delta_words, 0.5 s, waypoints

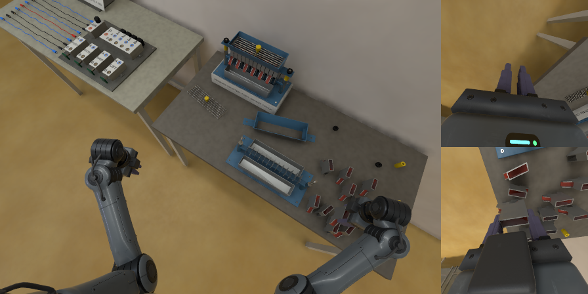R 468 784 33, 1 100 0, 55 0 83, 54. L -332 760 202, 0 100 0, 17 0 99, 17. Base. Camera 966, 0 93 36, 100 0 0

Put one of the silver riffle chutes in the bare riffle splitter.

R left 152 up 18 away 118 tipaway 0 close 5 L right 0 B500500500
